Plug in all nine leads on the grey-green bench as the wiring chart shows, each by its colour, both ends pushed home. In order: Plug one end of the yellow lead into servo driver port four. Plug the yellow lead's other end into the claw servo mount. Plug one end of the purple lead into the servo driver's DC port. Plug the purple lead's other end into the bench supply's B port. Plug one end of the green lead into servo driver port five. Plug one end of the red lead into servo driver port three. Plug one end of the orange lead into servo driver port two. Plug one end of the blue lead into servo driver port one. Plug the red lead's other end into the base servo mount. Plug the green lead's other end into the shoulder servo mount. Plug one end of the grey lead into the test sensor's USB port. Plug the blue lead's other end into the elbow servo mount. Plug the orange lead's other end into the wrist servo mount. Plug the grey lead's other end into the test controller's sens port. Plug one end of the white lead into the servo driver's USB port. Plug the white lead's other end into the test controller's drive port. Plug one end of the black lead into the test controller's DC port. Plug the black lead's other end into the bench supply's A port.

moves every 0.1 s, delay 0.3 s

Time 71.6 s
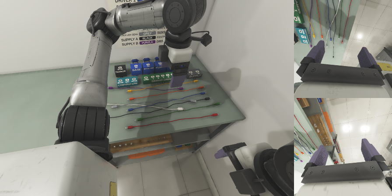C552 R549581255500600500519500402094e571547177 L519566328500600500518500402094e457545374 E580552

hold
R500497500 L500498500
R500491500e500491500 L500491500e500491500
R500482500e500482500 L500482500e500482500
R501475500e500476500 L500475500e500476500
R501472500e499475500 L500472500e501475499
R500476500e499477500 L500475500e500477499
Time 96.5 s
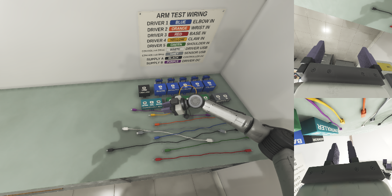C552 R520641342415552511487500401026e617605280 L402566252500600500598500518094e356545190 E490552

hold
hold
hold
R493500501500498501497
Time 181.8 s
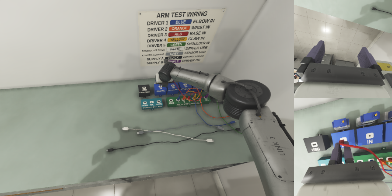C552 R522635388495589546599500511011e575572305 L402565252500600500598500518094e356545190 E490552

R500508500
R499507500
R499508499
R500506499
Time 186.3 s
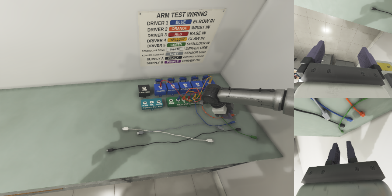C552 R614635323576560475538491592022e623561283 L402565252500600500598500518094e356545190 E490552

R537514479e525519474
R528516486e518517480
R518513493e510511489
R510510496e503507495
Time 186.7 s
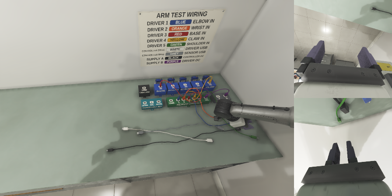C552 R632639313585547476528500596022e632566275 L402566252500600500598500518094e356545190 E490552

R504506499e500503500
Re500501500
R500501500
hold
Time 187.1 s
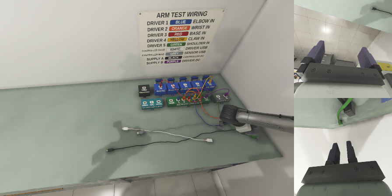C552 R638643310585547476527500596022e637571269 L402565252500600500598500518094e356545190 E490552

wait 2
R505500499
R511501497e506504491
R520504494e510509485
R525508492500499499500
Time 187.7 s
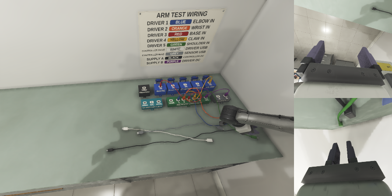C552 R639644310585547476527500596022e637571269 L402565252500600500598500518094e356545190 E490552

R522516493
R514522496e501513497
R506523498
R501520499
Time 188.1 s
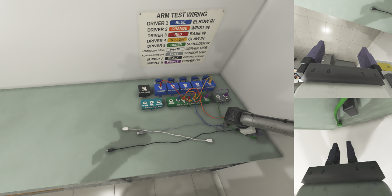C552 R646646308585547476527500596022e640574264 L402566252500600500598500518094e356545190 E490552

R499514500
R499508501
R500504500
R499502500
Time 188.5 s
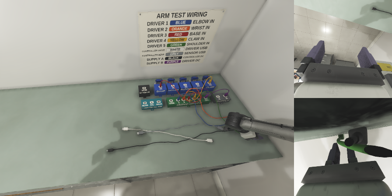C552 R649655307585546476527500596022e640578265 L402566252500600500598500518094e356545190 E490552

R499501500
hold
R500500500500500500478
hold
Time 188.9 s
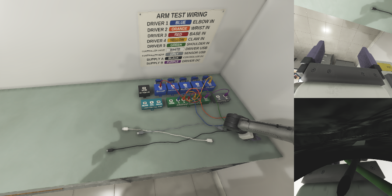C552 R649657307585547476527500596022e639579266 L402566252500600500598500518094e356545190 E490552

hold
hold
hold
hold
hold
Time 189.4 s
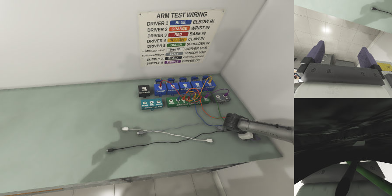C552 R649657307585547477527500596019e639579266 L402566252500600500598500518094e356545190 E490552

hold
R500492500
R499483501
R493471506
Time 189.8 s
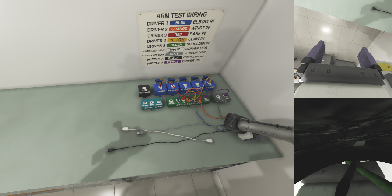C552 R649657307585547477527500596011e639579266 L402566252500600500598500518094e356545190 E490552

R484464512501501501500
R469463523505504505500
R457468531511508509500
R449476537516512514500e485489522
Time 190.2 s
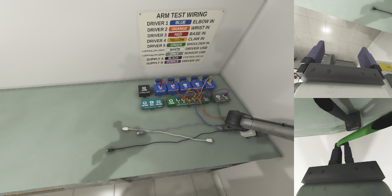C552 R647649308585547477526500596011e640577264 L402566252500600500598500518094e356545190 E490552

R447482538520516517500e483490522
R446485539523517519500e484492521
R445487539524517520500
R445489539523517520500
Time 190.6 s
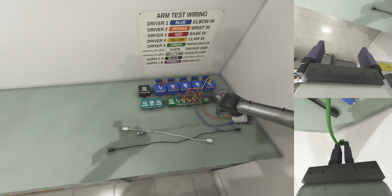C552 R629636321574563476539488591011e637572269 L402565252500600500598500518094e356545190 E490552

R444490540523517520500
R444491542523517520500
R445491542524517520500
R445492543524517520500e483501515
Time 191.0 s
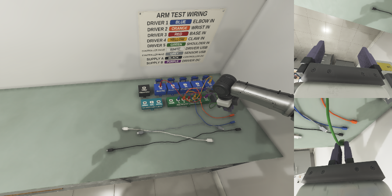C552 R607631337548587485565476572011e630570277 L402565252500600500598500518094e356545190 E490552

R445493543524517520500e482502514
R445493544524517520500e481503515
R446494545524517520500
R446496546523515518500
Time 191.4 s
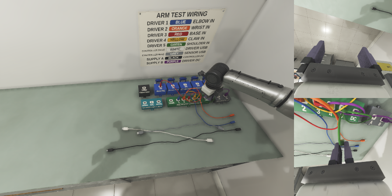C552 R583627354521598508587478545011e623571284 L402565252500600500598500518094e356545190 E490552

R448499546520514516500
R453505543514510511500
R461510538508505506500
R472517530504502502500
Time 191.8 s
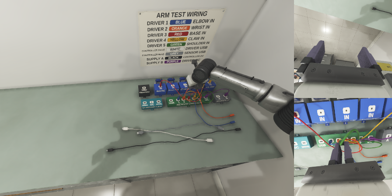C552 R561625373500593536598493519011e613573291 L402565252500600500598500518094e356545190 E490552

R482520523
R492519514e480508506
R498513508e490504502
R501508504e496503500
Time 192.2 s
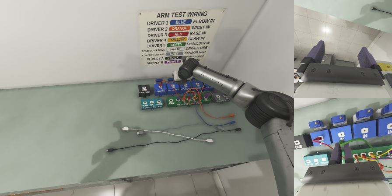C552 R546629387495589545599500510011e597578299 L402565252500600500598500518094e356545190 E490552

R501505502e498502500
hold
hold
hold
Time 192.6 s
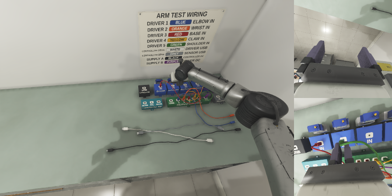C552 R545634390495589546599500510011e591581301 L402566252500600500598500518094e356545190 E490552

hold
R501505500
R500510500
R500512499
R500511499
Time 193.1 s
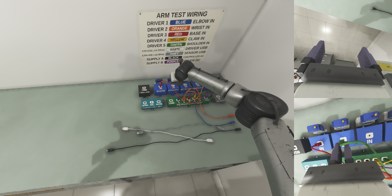C552 R545634390495589546599500511011e591581301 L402565252500600500598500518094e356545190 E490552

R500509500
R500508500
R499508500
R500508500
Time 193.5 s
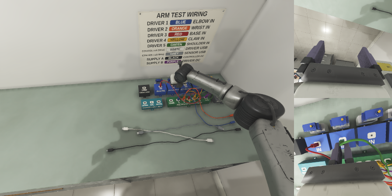C552 R545639390496589546599499511011e591583301 L402565252500600500598500518094e356545190 E490552

R500506500500499500500
hold
R501503500500500500500
hold
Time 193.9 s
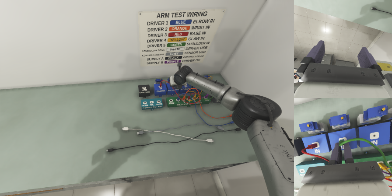C552 R545641390495589546599500511011e590585301 L402565252500600500598500518094e356545190 E490552

hold
R501505499
R501508499
R501510498
R501509498
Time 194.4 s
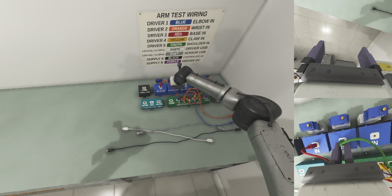C552 R545642390495588546599500511011e590585301 L402566252500600500598500518094e356545190 E490552

R501511498
R501512498
hold
hold
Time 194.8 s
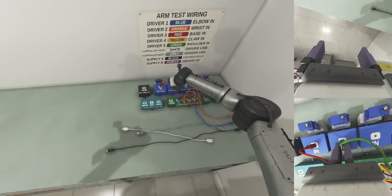C552 R545643390494588547599500511011e590586300 L402566253500600500598500518094e356545190 E490552

hold
R501512497500500500500
R501512496501500500500
R501513496501500500500
R501512496500500499500
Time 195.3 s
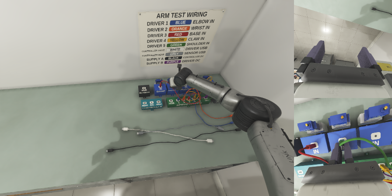C552 R545643390494588548599500511011e591586300 L402566253500600500598500518094e356545190 E490552

R501512497497500499500
R501512497493500499500
R501511498491501498500
R501511498491501498500
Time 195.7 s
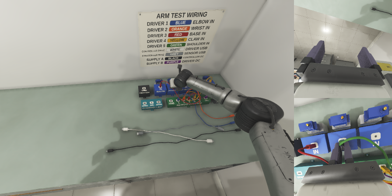C552 R545643390494586551599500512011e592587299 L402566253500600500598500518094e356545190 E490552

R501508497495500499500
R501508496499500500500
R501508496501500500500
R501508496501500500500e503500499
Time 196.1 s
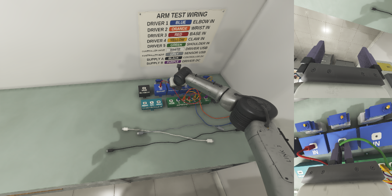C552 R545644390495590544599500511011e589586301 L402565253500600500598500518094e356545190 E490552

R501508496
hold
hold
R501505496
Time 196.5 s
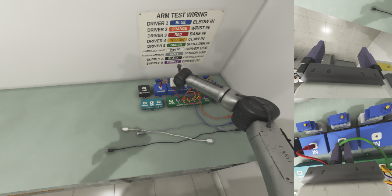C552 R545644390494588547599500511011e590586300 L402565253500600500598500518094e356545190 E490552

R501502496499500499511
R501501496
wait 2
R500498500
R500492498
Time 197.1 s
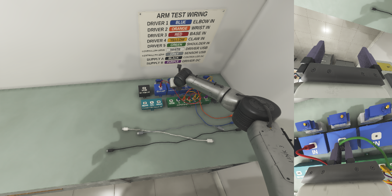C552 R545644389495588547599500511018e590586300 L402565252500600500598500518094e356545190 E490552

R500486492499501501500
R499478480498502502500
R495473470495504504506
R489479463489510510500e520488493
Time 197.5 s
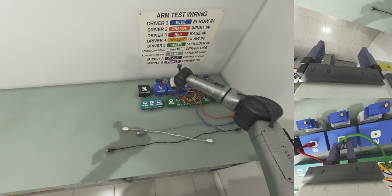C552 R545642388495588546599500511022e591585300 L402565252500600500598500518094e356545190 E490552

R485489459483517515500e515493494
R482497459480521518500
R482501460479521519500
R481504462479521519500
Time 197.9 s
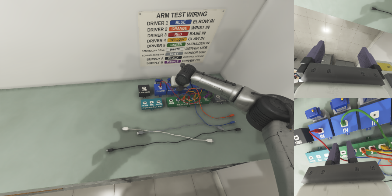C552 R542634376491592538599510501022e599581298 L402566252500600500598500518094e356545190 E490552

R481505463479521519500
R480505463479521519500
R480505464479521519500
R480506465479521519500
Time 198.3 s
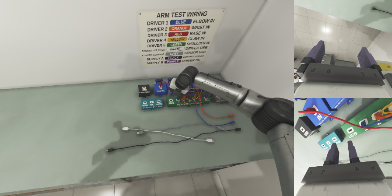C552 R535633360474595516589530466028e604582295 L402565252500600500598500518094e356545190 E490552

R480507466479520519500e514514488
R480506466480520519500
R480506467480521519500
R480507467479521519500
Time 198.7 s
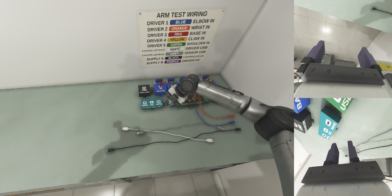C552 R526636343449586499561535429028e611590290 L402565252500600500598500518094e356545190 E490552

R480507467479521520500
R480507469480520519500
R480508470481520518500
R478512469483517516500
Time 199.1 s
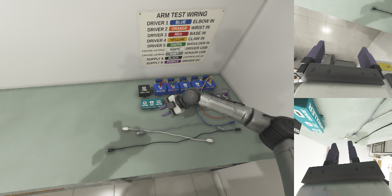C552 R518638332430571495532525409028e615595286 L402565252500600500598500518094e356545190 E490552

R477516469487514513500
R477519474492508508500
R480519482497503503500
R486516492e490506505
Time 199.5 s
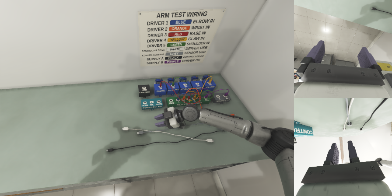C552 R510642319414551500503504400028e619603279 L402565252500600500598500518094e356545190 E490552

R492512497
R497506500
R499503500
hold
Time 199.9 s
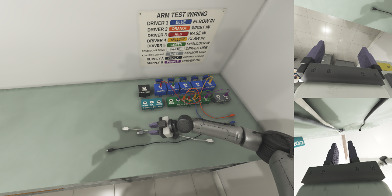C552 R502650312412547502498500400028e616609279 L402565252500600500598500518094e356545190 E490552

hold
hold
R495501501500498500500
R488502502500495500500
R480504502500490500500
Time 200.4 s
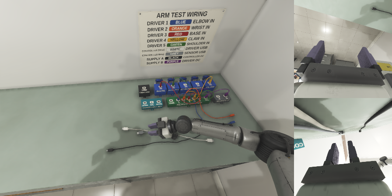C552 R502650312412547502498500400028e615609279 L402565252500600500598500518094e356545190 E490552

R476506501500487500500
R478510500500490500500
R483513500
R490511499500499500500
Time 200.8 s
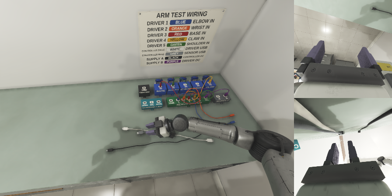C552 R498651313412547496505500400028e611612281 L402565252500600500598500518094e356545190 E490552

R496508499
R499504500
R500503501
hold
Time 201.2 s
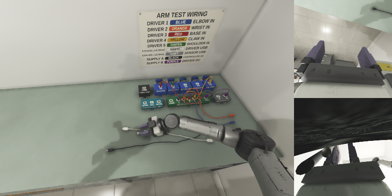C552 R490656313413547487514500401028e602617283 L402565252500600500598500518094e356545190 E490552

hold
hold
R500500500500500500472
hold
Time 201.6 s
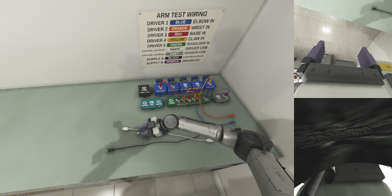C552 R490657313413547487514500401028e602618283 L402565252500600500598500518094e356545190 E490552

hold
hold
hold
hold
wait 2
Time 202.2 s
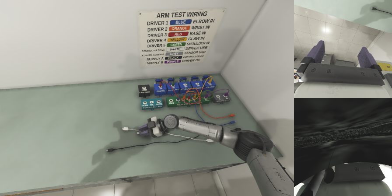C552 R490657313413547488514500401017e602618283 L402565252500600500598500518094e356545190 E490552

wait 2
R500493500
R500484501
R501472505502498499500
R501464509505496496500
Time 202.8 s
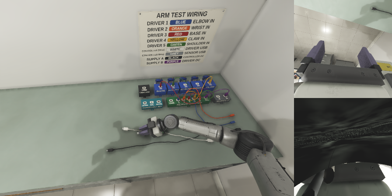C552 R490657313413547487514500401016e602618283 L402565252500600500598500518094e356545190 E490552

R501463517511490491500
R501469523517485487500e486463525
R501477528520482484500
R502482530521481483500
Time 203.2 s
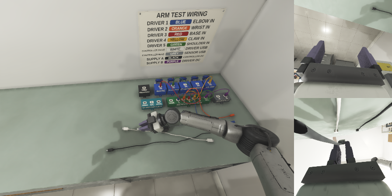C552 R490643317416553486521506402016e602608288 L402565252500600500598500518094e356545190 E490552

R503486530522481483500
R503487532522481483500
R503488533521481483500
R503488534521482483500
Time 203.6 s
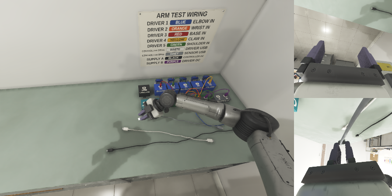C552 R491636327433572484546524414016e596598296 L402565252500600500598500518094e356545190 E490552

R503489534522482483500
R503490535522481483500e473474510
R503491536522481483500e474475508
R503491537522482483500e475478506
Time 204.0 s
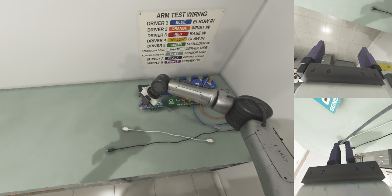C552 R492631341455589494572532439016e585587302 L402565252500600500598500518094e356545190 E490552

R502492537522482483500e476483504
R502493537521481483500e476485503
R501496537521481484500e477488503
R501498538521482485500e479491502 Le500504500
